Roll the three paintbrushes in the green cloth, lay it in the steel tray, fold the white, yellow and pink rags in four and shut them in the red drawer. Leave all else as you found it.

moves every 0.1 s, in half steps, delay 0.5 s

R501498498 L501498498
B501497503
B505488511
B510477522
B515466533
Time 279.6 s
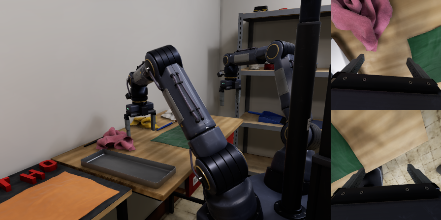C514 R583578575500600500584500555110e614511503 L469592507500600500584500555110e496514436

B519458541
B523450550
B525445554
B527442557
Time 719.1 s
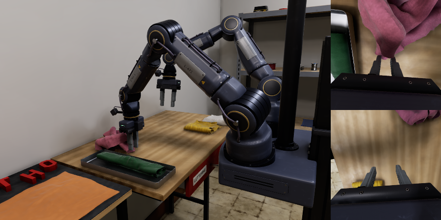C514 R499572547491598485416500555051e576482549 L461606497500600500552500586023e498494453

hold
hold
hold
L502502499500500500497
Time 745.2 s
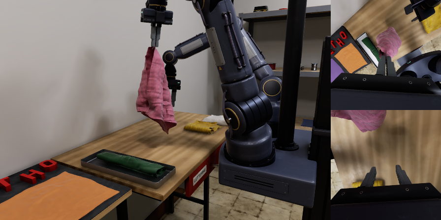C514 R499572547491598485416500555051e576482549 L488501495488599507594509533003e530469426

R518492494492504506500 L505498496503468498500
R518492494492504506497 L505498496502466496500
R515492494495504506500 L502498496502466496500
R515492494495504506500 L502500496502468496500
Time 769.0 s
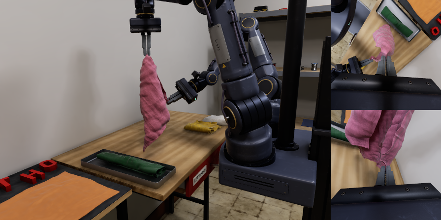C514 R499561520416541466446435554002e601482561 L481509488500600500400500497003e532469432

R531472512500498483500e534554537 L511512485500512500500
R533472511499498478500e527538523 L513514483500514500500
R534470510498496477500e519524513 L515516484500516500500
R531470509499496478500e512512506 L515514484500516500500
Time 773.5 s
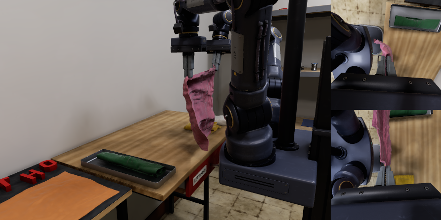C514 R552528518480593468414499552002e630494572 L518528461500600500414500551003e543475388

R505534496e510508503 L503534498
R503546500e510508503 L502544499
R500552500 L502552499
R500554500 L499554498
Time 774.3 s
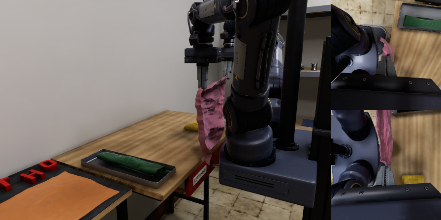C514 R562538512481593468414500551002e635500575 L528538455500600500414500551003e544480379

R454532529 L453532527
R446530535 L445530533
R440530536 L440530536
R440530536 L440528534
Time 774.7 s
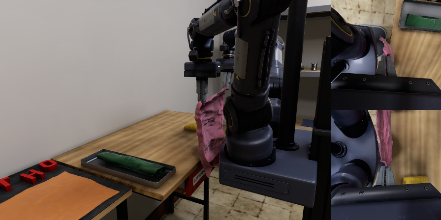C514 R561549513481593468414500551002e636502576 L527549456500600500414500551003e545479381

R442530535 L442528532
R446530532 L446530532
R448532531 L448534531
R452532530 L451534528
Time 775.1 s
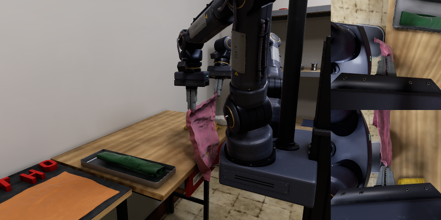C514 R552556518481593468414501551002e630500577 L518557462500600500414501551003e543473392

R451532531 L451534528
R451532528 L451532528
R451530528 L451530528e474506566
R454526529 L453526527
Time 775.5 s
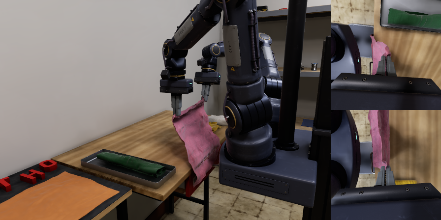C514 R539563526481593468414501551002e620501579 L505563469500600500414500551003e539469409

R456522527 L454522526
R456518527 L456518525
R457514526 L456516525
R457514526e463528507 L454514526
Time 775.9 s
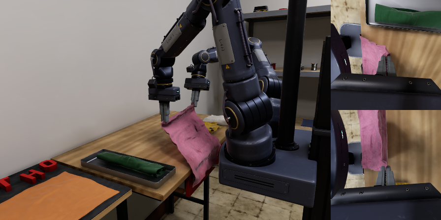C514 R528571533481593468414500551002e610506583 L494571476500600500414500551003e532468424

R456512525e463528507 L456512525
R458510523e464524504 L458510523
R459510525 L459510522
R461510524 L461510524
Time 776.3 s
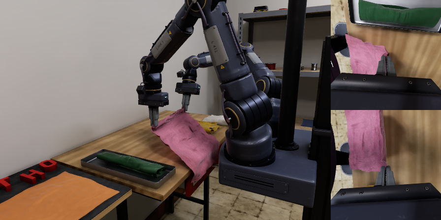C514 R518576539481593468414500551002e601511586 L484576482500600500414500551003e526471435

R461506524 L458508523
R461504524 L459504522
R464502522 L463502520
R479500513 L478500511
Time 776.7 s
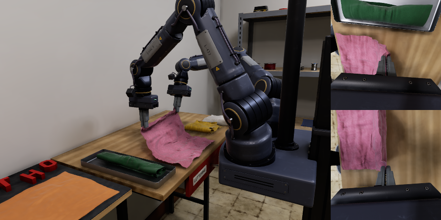C514 R508579545481593468414500551002e593517587 L474579488500600500414500551003e520475444

R495498504 L494498502
R502496499
hold
hold
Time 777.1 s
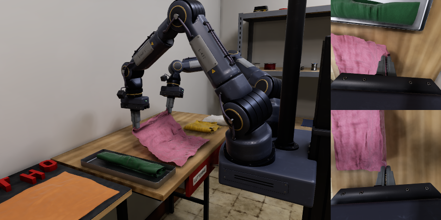C514 R499581550481593468414500551002e586520587 L465581494500600500414500551003e514480450

hold
hold
hold
R513492491503502500500 L512492489501500502500
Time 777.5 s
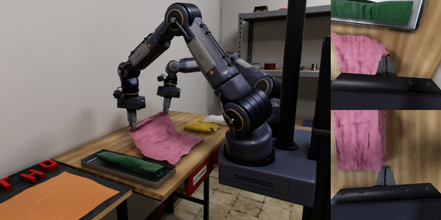C514 R496581552481593468414500551002e584521586 L462581495500600500414500551003e513482452

R524488482504502502500 L523484481502500503500
R529488479505500504500e523486501 L529482479504500505500
R529490479504502502500e523488501 L531488478504500505500
R531494478504502502500 L532492476501500504500
R532494476504502502500 L531494475501500504500
R534498475504502502500 L533496474502500503500
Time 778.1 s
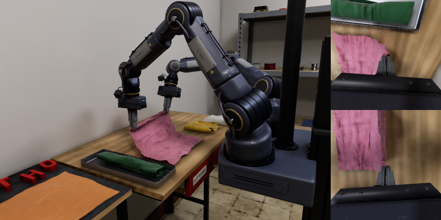C514 R497581551480593469415499552002e585520586 L463581494499600501414499551003e514481451

R534500475504500502500 L534498472502500503500
R537504473505502504500 L536504471502500506500
R539510472505502504500 L539510472503500508500
R540518470507502502500e519486496 L542518469505500506500
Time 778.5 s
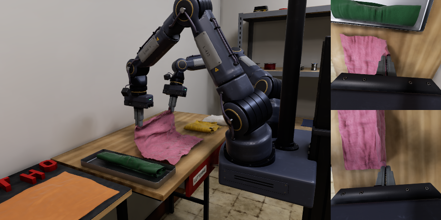C514 R505579546477593473416495553002e592515586 L471578489495600503414495551003e521475443

R540524470507502502500 L544526468504500505500
R539528469506502505500 L542530467502500506500
R537528473506502505500 L538530470503500508500
R536528474505502504500 L537530473505500506500
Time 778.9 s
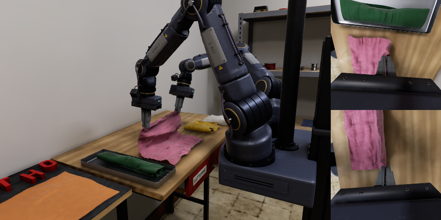C514 R511580541475594476416491554002e596511585 L477579484492600505415491551003e525472438

R534528475505502504500 L534530475504500505500
R531530478507502502500 L529528476504500505500
R529530479507502502500e488490494 L529530476502500506500
R526530481507502502500e485496496 L527532480502500506500
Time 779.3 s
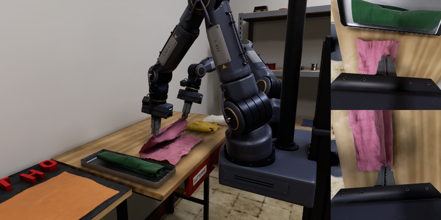C514 R520585534471594481417486555002e601507583 L486585477488599507415485551003e529470433

R524532482505502504500 L524532482502500506500
R515520489 L513520488
hold
hold
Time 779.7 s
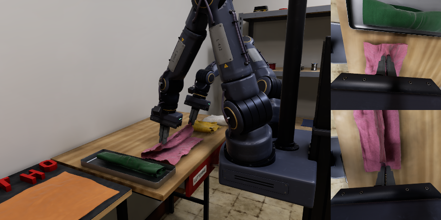C514 R526592530469594485419482555002e601503581 L493592472484598511416480550003e531469432

hold
hold
hold
hold
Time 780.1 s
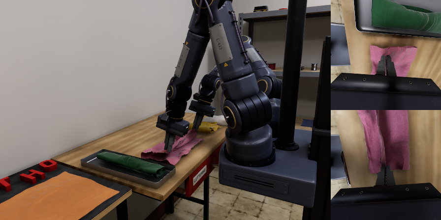C514 R530597527467594488420479556002e598502580 L497597469480597511416477550003e532469438

hold
R514506492503500500500 L511510495
R525516487 L520522490499500498500
R527520486504502502500 L522526489
R522520486 L519522489499500498500
R519518489504500499500 L517520490
R516518491504500499500 L516518491499500498500
R514518495 L512516493500500497500
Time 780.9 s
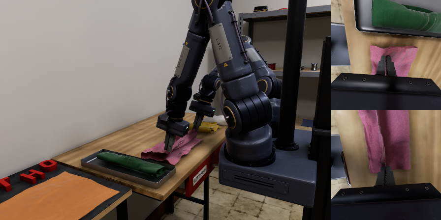C514 R531598526467594489420478555002e598502580 L498598469481597512416477550003e532470439

R510516497503502500500 L511514492
R506510498 L506508495499500498500
R503504498503500500500
hold
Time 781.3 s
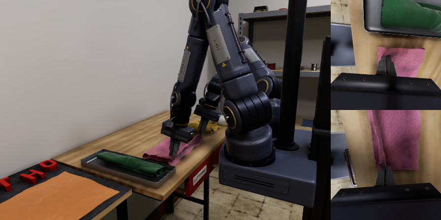C514 R536602524466594491420476555002e595503580 L502603467482598511416479550003e531471445

hold
hold
R500502500502500499500 L502504499
R500506500503500498500 L503506500
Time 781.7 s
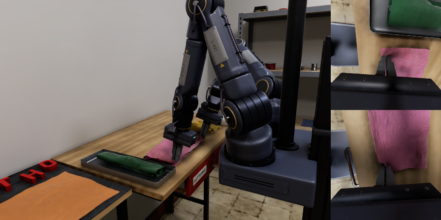C514 R538606523466594493421475556002e592506581 L504606466484598510416481550003e529473448

R500506500 L503504500
hold
hold
R502500499500500500518 L500500500500500500518
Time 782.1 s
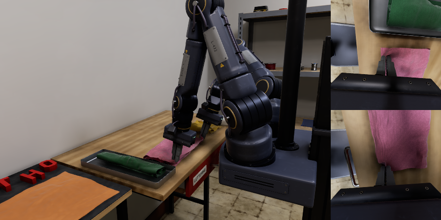C514 R538606523466594493420475555002e592506581 L504606466484598510416481551003e529473448

hold
hold
hold
hold
hold
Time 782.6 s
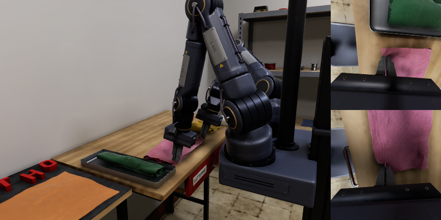C514 R538607523467594494420475555002e590507581 L504607466484598510416481551003e528473450

hold
hold
hold
hold
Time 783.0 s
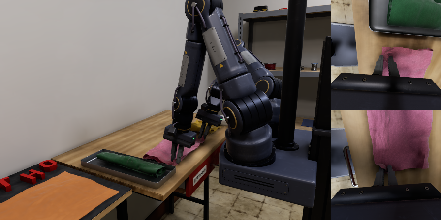C514 R538607523467594494420475555016e590507581 L504607467484598510416481551019e528474450

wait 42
R508484494502500496500 L508482494
R513470491502498493503 L511468492499500498500
R513468491502496493500 L511464492498500497500
R508472494501494492500 L508470494496502495503
R501476494502486493500 L505478496498512497500
R492478496504476492500 L500482497499524498500
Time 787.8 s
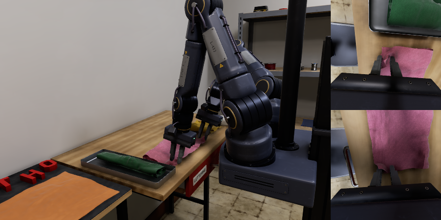C514 R538607523467594494420475555020e590507581 L504607467484598510416481551021e528474450

R482482496505472494500 L498484497499528498500
R472482493505470494500 L496486495499530498500
R466484490507470492500 L495488494500530500500
R460484490507470492503e461522504 L494488495500530500500
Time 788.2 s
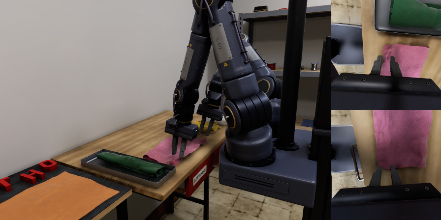C514 R540600522473596495416479551023e593500577 L506600465486599508416484552021e533470440

R456484487505470494500e454526501 L494488495500530500500
R452486485506472495500e450522497 L492490493499528498503
R448488483506470495500e444524491 L492490493499528498500
R449490481507470492500e442524488 L492492493499528498504
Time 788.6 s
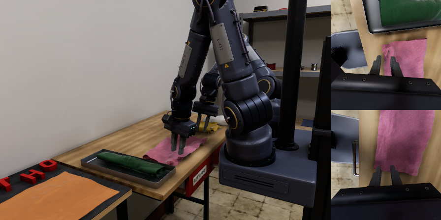C514 R535596520479598493407482531023e591499576 L506597465489599510429485569024e531469430

R450490479505472494500e443522483 L494492495498530501500
R450492479506472495500e443522480 L494494495498530501500
R455494476506470495500 L494496495499530498500
R458496473505470494503 L494496495499528498500
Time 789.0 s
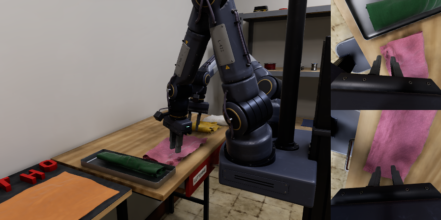C514 R525593518485599494401486509026e582504576 L504595463492599512446486583024e530469423

R461498474502470493500 L495496496501530502500
R463500473501472494500 L495498496502530503503
R463500470499472496500 L495498496505528504500
R462500466499470496500 L495498496505528504500
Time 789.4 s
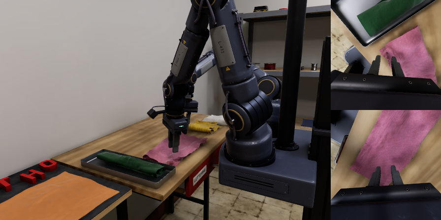C514 R514592514492600496401491486026e569509572 L502593462495599512466487593028e529470419

R461502464498470494500e454532471 L496498498504528505500
R463504463496472495500e454534467 L494498499502528503500
R462506461498472497500e456528460 L494498499504530502500
R459506458499470496503e456528453 L494498499505530504500
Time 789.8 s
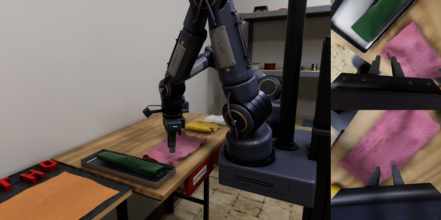C514 R505592507498600496407496465029e558513567 L500593462497599514487486598028e528470417

R460506455499470496500e455530449 L496498498504528505500
R461508454498472494500 L494498499504528505503
R460510452498472494500 L494498499505528504500
R461512450499470496500 L494498499504528502500
